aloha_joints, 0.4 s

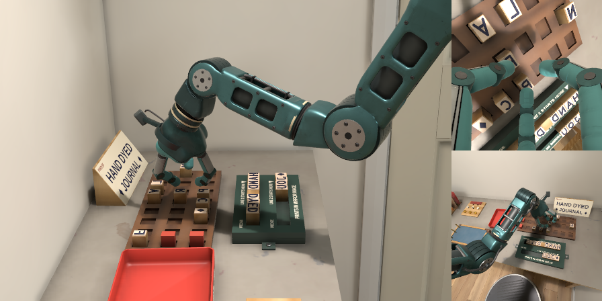R joints 48 22 87 8 -76 116, 383 -413 72, -20 -46 -87, -97 -6 25, 34, tips 0 -25 152, 22 13 152, -22 13 152. Torso joints 707. Camera 713 736 601, -31 -87 -37, -94 35 -3
[0.838, 0.384, 1.518, 0.145, -1.320, 2.028, 0.23, 0.000, -0.025, 0.152, 0.022, 0.013, 0.152, -0.022, 0.013, 0.152, 0.707]

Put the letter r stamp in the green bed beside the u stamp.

[0.821, 0.426, 1.408, 0.143, -1.246, 2.033, 0.23, 0.000, -0.025, 0.152, 0.021, 0.012, 0.152, -0.023, 0.013, 0.153, 0.707]
